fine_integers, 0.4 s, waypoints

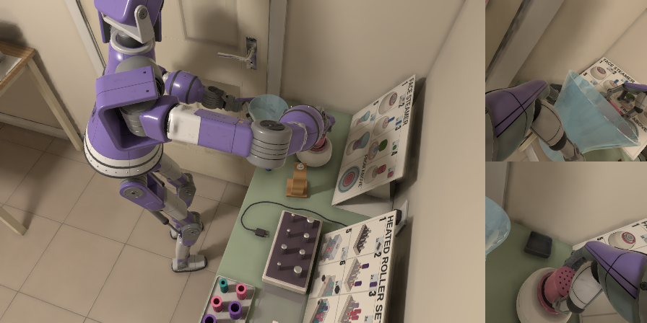R 549 -119 112, 0 0 -100, 80 60 0, 49, tips 15 15 124, 25 79 125, 6 79 125, -10 43 56. L 410 35 62, 41 -87 -28, -90 -43 0, 92, tips 14 7 124, 20 -102 125, 4 -96 126, -12 -95 121. Base. Camera 119 -864 1156, 12 56 -82, 97 -25 -2
54887,-11922,11222,-14116,-28034,-19,4944,1527,1459,12426,2452,7915,12539,633,7891,12520,-992,4287,5593,41029,3529,6236,17763,-11218,13305,9163,1405,724,12432,2037,-10247,12529,355,-9631,12564,-1237,-9527,12143,0,0,0

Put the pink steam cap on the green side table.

53674,-13169,18943,-14074,-28075,-35,3458,1682,3951,11929,2256,6671,12360,618,6746,12240,-991,4278,5577,41020,3537,6257,17761,-11216,13308,7713,1592,-1247,12768,2006,-9097,12817,404,-9278,12576,-1239,-9510,12144,5,-3,-1
